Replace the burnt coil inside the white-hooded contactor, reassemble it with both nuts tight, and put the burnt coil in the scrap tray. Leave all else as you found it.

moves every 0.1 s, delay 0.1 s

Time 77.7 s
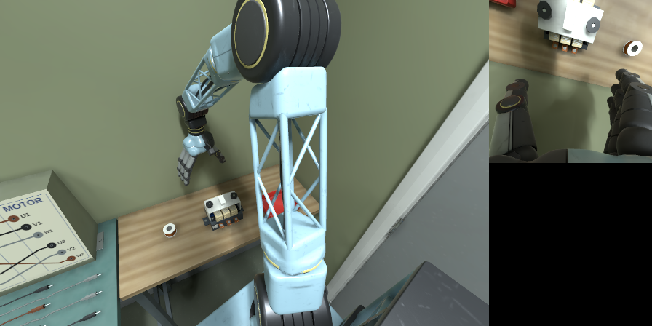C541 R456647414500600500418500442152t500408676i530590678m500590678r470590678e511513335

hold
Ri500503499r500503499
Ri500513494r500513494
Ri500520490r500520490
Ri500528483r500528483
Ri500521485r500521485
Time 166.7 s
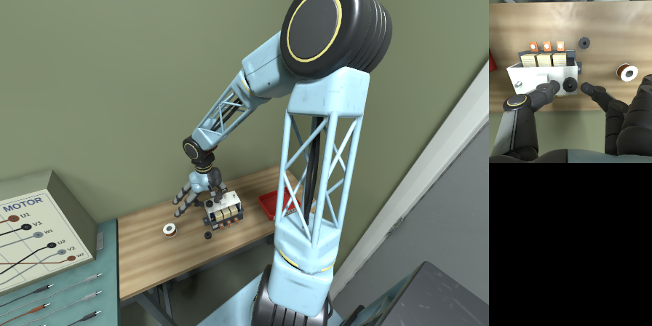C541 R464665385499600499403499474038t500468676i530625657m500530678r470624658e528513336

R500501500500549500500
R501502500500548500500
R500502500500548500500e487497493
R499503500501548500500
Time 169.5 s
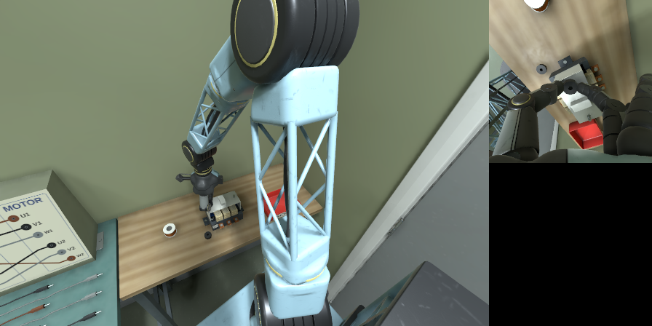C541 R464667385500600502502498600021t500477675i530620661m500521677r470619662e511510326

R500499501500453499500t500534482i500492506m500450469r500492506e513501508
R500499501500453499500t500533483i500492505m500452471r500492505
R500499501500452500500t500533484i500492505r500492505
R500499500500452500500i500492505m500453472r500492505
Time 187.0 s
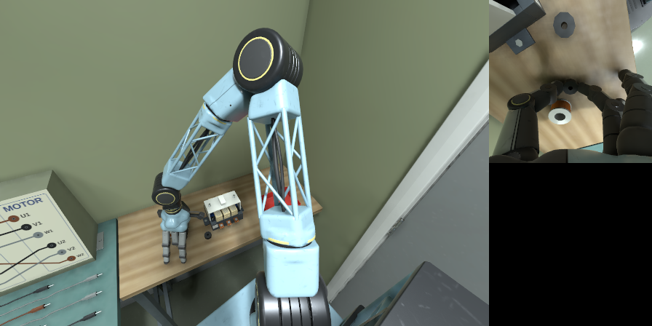C541 R437691364499600500490500400024t500475675i530594676m500522678r470602674e511533367

Rt500499500m500501500
R500498500t500499500m500501500
R500487500t500495500i500506498m500505500r500503498
R501473501t500493500i500514493m500507500r500511492
R505461503500504500500t500495500i500517491m500505500r500516489e526482479
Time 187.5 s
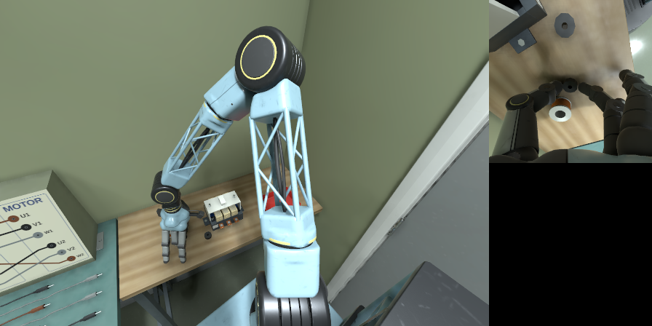C541 R437688364499600500490500400031t500472675i530598675m500526678r470603673e512532366

R511456507500508500500i500516490r500516488
R519457514500515500500i500515489r500512491
R526460519499521500500i500512490
R534466525499527500500i500509493r500505496
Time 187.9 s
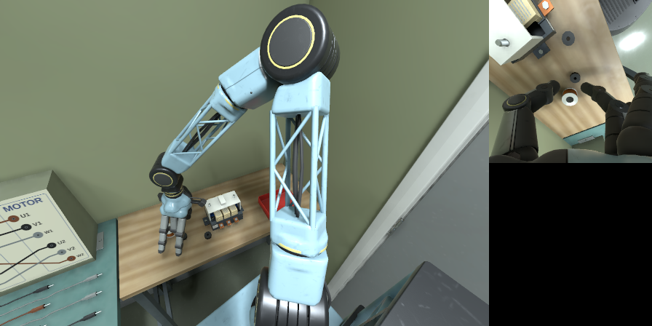C541 R443671367499600501476500403038t500468675i530617663m500530678r470620661e523523355

R541471530499532500500r500503497
R546477532500535499500
R547483533500537499500r500502498e515487468
R544489532500535499500r500504496e511491476
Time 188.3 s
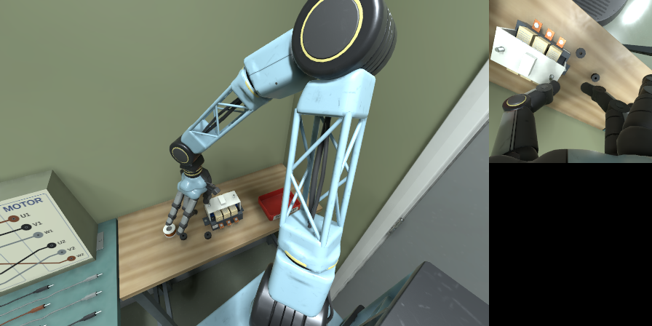C541 R459661378499600500437500423038t500468675i530624657m500530678r470621660e533515338

R541493529499532500500
R532497522500525500500
R522500515500517499500
R511502508500508499500r500503497
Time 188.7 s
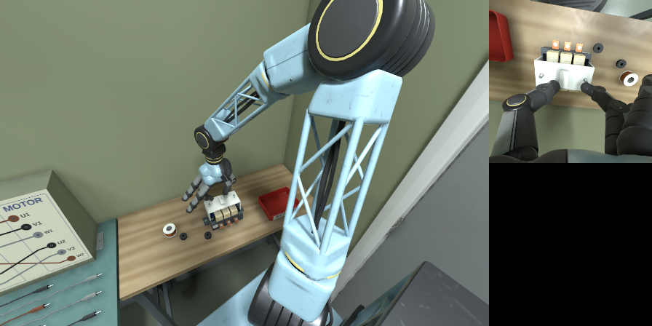C541 R474658389499600500411499455038t500468675i530624657m500530678r470622660e537512330

R504503504500503499500
R501504501
hold
Rr500503497
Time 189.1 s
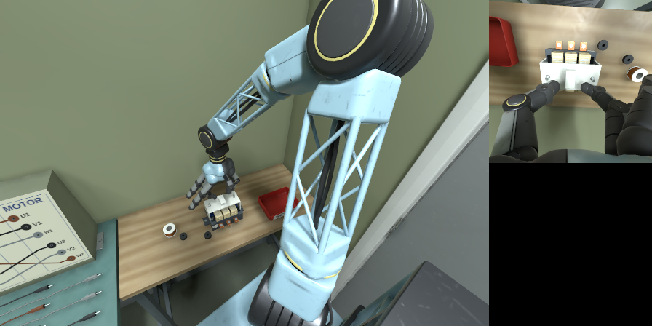C541 R476659390500600500409500459038t500468675i530624657m500530678r470621660e538512331

hold
hold
Rt500499501r500503497
Rt500490504i500495504m500510503r500498501
Rt500469507i500484512m500529505r500488508
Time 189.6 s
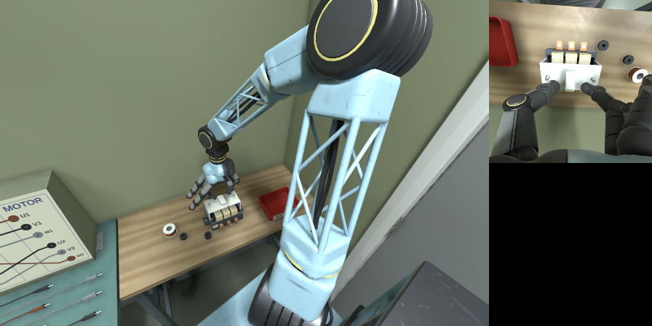C541 R476659390500600500409500459040t500467676i530624657m500530678r470619662e537512331

Rt500451503i500473517m500549502r500484511
Rt500454498i500472516m500549497r500480511
Rt500469495r500487506
Rt500481494r500494501
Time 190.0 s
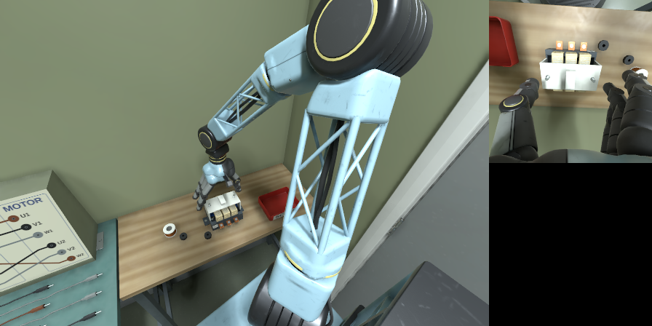C541 R476659390500600500409500459137t500421681i530596675m500582681r470594678e537512331

Rm500505498r500501498
hold
R500502500r500501498
R499509500
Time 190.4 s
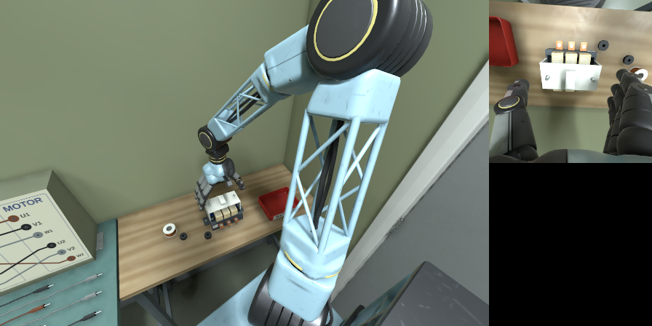C541 R476659390500600500409500459152t500409676i530591678m500590678r470591678e537512331

R499516500
R499521500
R500523501501500500500
R501521500
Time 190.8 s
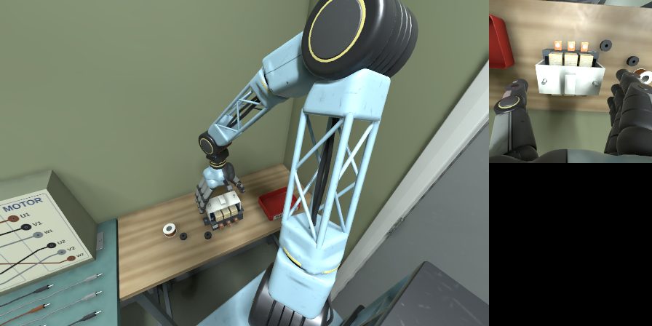C541 R476666390500600500409500459152t500407676i530591678m500590678r470590678e537515336

R500518500
R500512499
R500507500
R500502500
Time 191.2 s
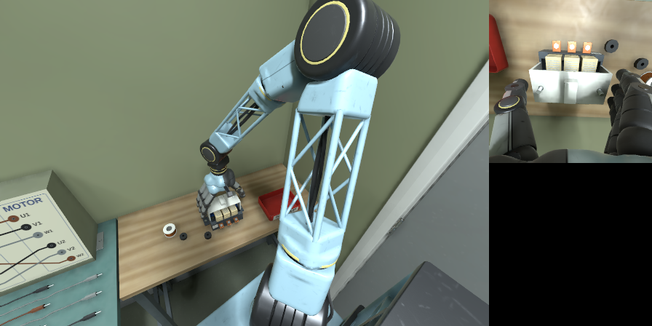C541 R476673390500600500409500459152t500407676i530591678m500590678r470590678e536517342

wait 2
Rt500501500i500499500r500499500
Rt500505500i500496500m500496500r500495500
Rt500508500i500493500m500493500r500492500
Rt500510500i500491500m500490500r500490500
Rt500510500i500490500m500490500r500490500
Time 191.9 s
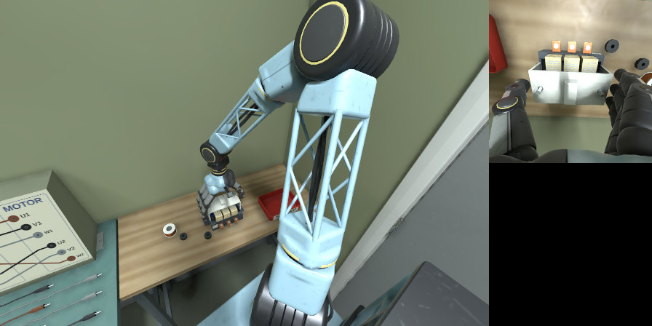C541 R476673390500600500409500459151t500412676i530586678m500586678r470585678e536517342

Rt500508500i500495500m500496500r500495500
Rt500499500i500496500m500500499r500501500
Rt500503502i500497501m500497501r500496501
Rt500516504i500491502m500490502r500488502
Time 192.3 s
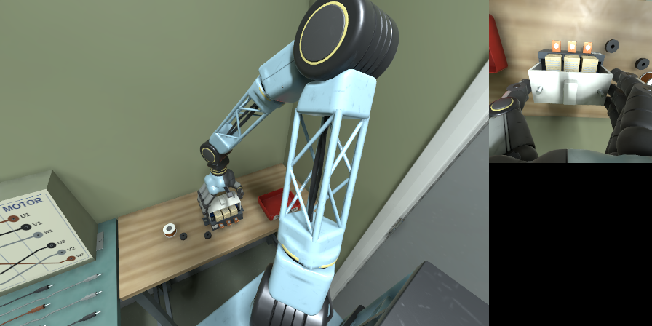C541 R476673390500600500409500459139t500417676i530578678m500579678r470579678e536517342

Rt500530505i500486503m500484503r500483503
Rt500531505i500485503m500485503r500483503
R500499500t500533503i500482502m500482502r500481502
R500497500
R500490500
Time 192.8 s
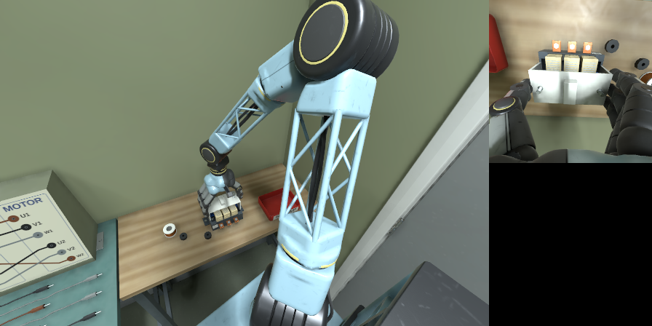C541 R476673390500600501409500459134t500420677i530577678m500577679r470577678e536517342

R500481500
R500473499
R500469500
R500467500e504489473
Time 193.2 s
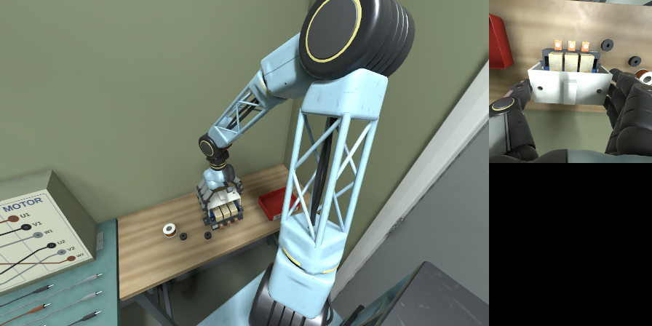C541 R476665390500600501409500459134t500420677i530577678m500577678r470577678e536515336

R500467500
R498471497
R492478492
R483485483
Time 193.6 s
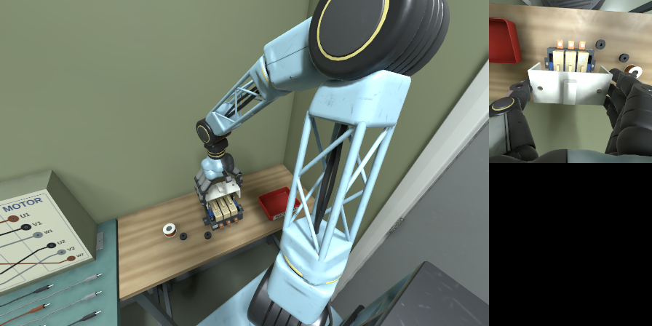C541 R475652389500600501409500459134t500420677i530577678m500577678r470577678e536510325

R474491473
R464497463
R458502457
R458507457e488499502
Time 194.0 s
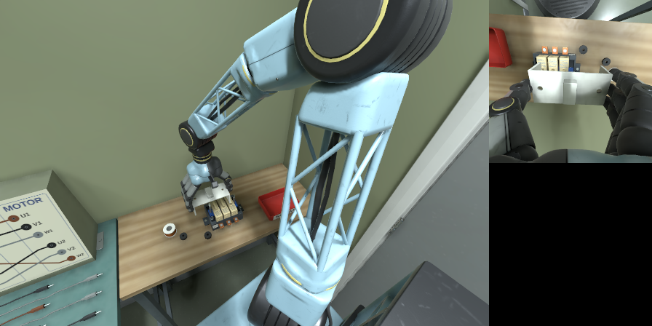C541 R464649378500600501409501459134t500420677i530577678m500577678r470577678e530507317

R462510460e491502511
R465514463499500501500e494506522
R465519464e496511536
R465524463e495517550
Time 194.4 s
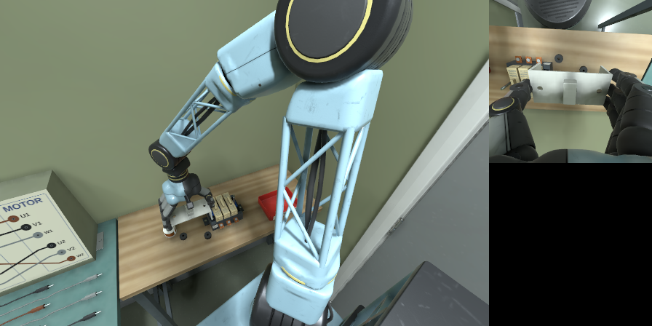C541 R448654362501600501409501459134t500420677i530577678m500577678r470577678e524507320

R466527465e490523558
R467529467e484527560
R471532470e477530557
R479535477e471526543
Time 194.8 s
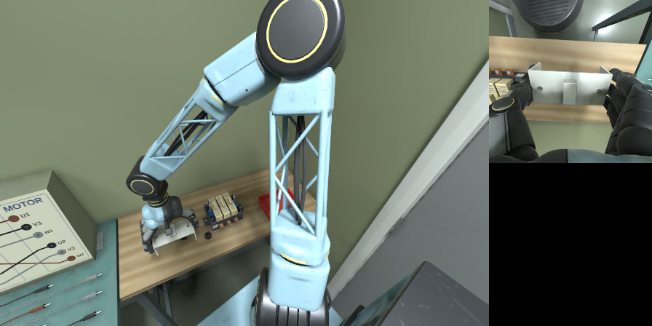C541 R435665349500600501409501459134t500420677i530577678m500577678r470577678e520516341

R486536484e467519526
R493533492e469510511
R498528498e475507506
R501520500e484506505
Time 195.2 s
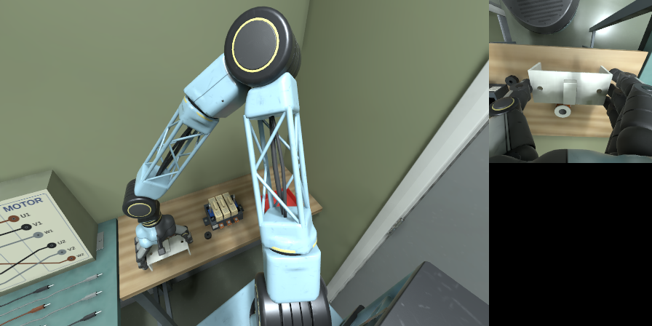C541 R429679344500600501409500459134t500420677i530577678m500577678r470577678e507524354

R501513500e491505505
R500507500500500500500e495503502
R500504500
hold
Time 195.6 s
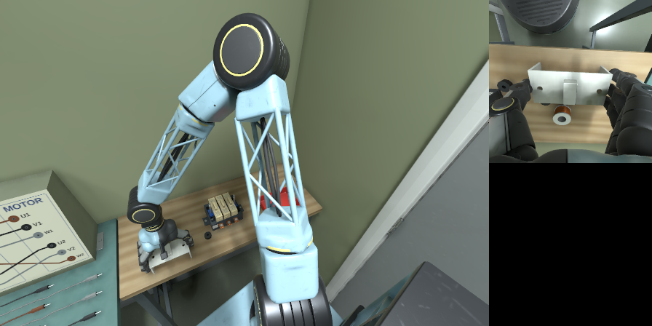C541 R429684344500600501409500459134t500419677i530577678m500577678r470576678e502526356

hold
Rt500523502i500487503m500484502r500485503
Rt500517503i500497501m500489503r500497501
Rt500505504i500511498m500499503r500517497
Rt500495502i500527493m500504502r500532491
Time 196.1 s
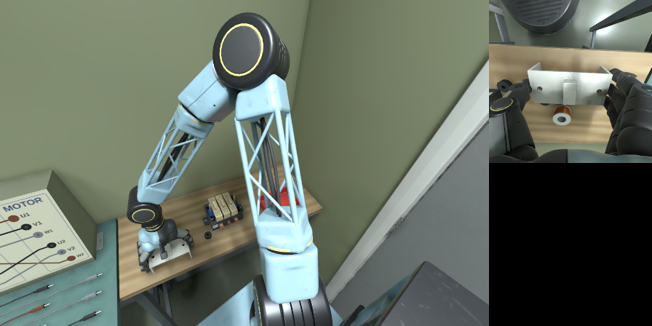C541 R429684344500600500409500459135t500419676i530578678m500577678r470578678e502526356

Rt500489500i500541482m500510500r500534487
Rt500492499i500529486m500507499r500525487
Ri500517489m500508498r500515490
Rt500496499i500510493m500504499r500511492
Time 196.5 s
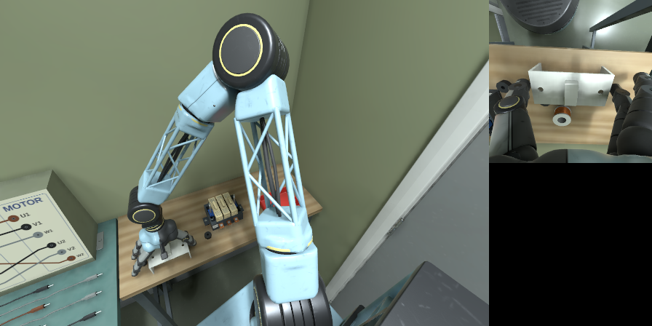C541 R429684344500600500409500459152t500411677i530616664m500587679r470614665e502526356

Ri500507494r500508493
R500499500t500501499m500498500
R500495500t500506500i500502498m500493500
R500489500t500509500m500491500
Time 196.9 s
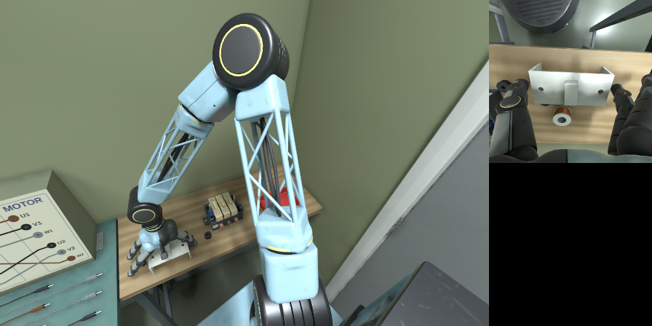C541 R429684343500600500409500459152t500410677i530624657m500588678r470624657e502526356

R500480500t500510499m500490499
R501474501500501500500t500509499m500490499
R505474506500505500500t500508499m500490500
R511478513500511500500t500507499m500495500
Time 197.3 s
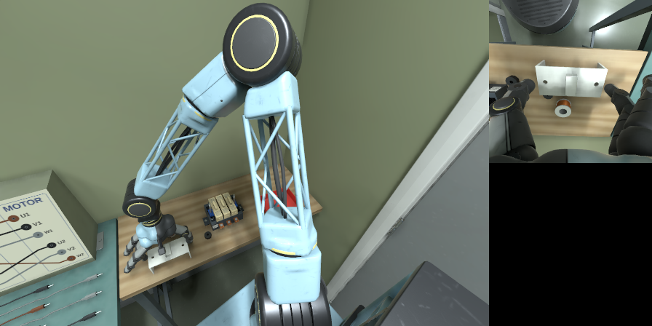C541 R430676344500600501408500460130t500421676i530625657m500575678r470624657e507523352

R522483523499521500500t500500501m500497501
R531485532499531500500t500504502i500497503m500484502r500499502e529486478
R540488541499538500500t500498500i500501500m500499500r500501500e529486475
R543490545500542500500t500502499m500502499e524487474
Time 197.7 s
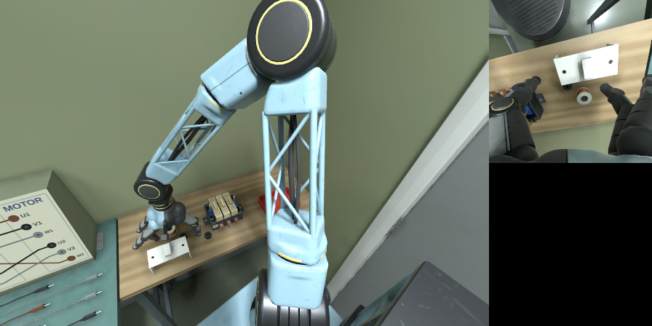C541 R439669353500600500400500492116t500425677i530624658m500564679r470625657e517517344

R545492547500544500500t500503500i500500499m500499500r500499501
R545493547500544499500t500503499m500503499r500499501
R545494547500543499500i500502498
R544496545500543499500i500503497
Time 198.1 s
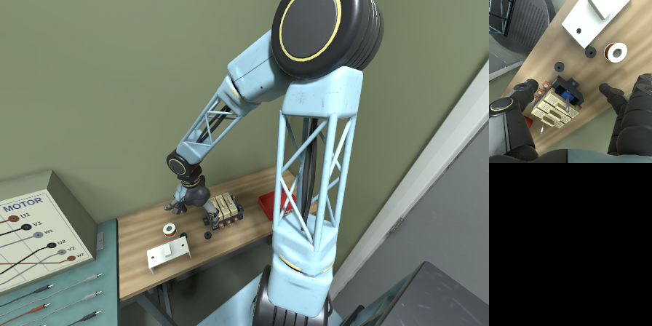C541 R457666372499600499414500550117t500427676i530620661m500567678r470625657e525512334

R541497542500540499500i500503497m500502500e508499495
R536499537500534499500i500503497e507501501
R525500526501524499500i500503497e505501503
R515502516501515499500i500503497e501500503
